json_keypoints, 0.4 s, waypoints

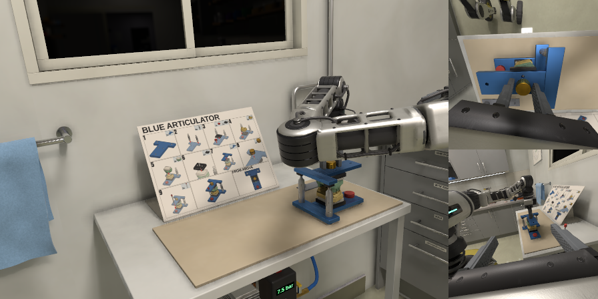R 342 -116 270, 0 99 -15, 100 1 6, 110. L 382 257 145, 0 0 -100, 14 99 0, 36. Base. Camera -372 860 474, 90 -34 -28, -38 -92 -8
{"right": {"points": [342.0, -234.7, 287.3, 276.8, -116.7, 265.9, 406.5, -115.2, 273.5]}, "left": {"points": [382.4, 257.7, 264.8, 386.4, 285.2, 144.8, 378.3, 229.7, 144.9]}, "base": [0.0, 0.0, 0.000]}

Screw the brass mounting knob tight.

{"right": {"points": [342.1, -234.7, 287.2, 276.8, -116.7, 265.8, 406.6, -115.2, 273.4]}, "left": {"points": [382.3, 257.3, 264.7, 361.7, 276.1, 144.7, 403.2, 238.4, 144.7]}, "base": [-0.2, 0.0, 0.000]}
